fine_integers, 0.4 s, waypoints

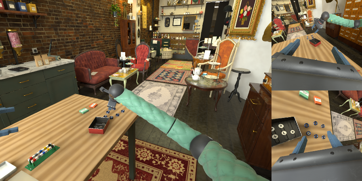R 1026 -102 146, 71 10 -70, 67 -42 62, 70. L 766 327 266, 44 -88 -16, -87 -37 -33, 110. Camera 142 -32 604, 89 -24 -39, -26 -96 0
102553,-10223,14607,21775,14568,9899,6978,76559,32725,26610,15626,-13794,16390,11000

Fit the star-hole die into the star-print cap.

102292,-10268,14812,21555,14434,10213,6978,76484,32711,26652,15616,-13793,16404,11000
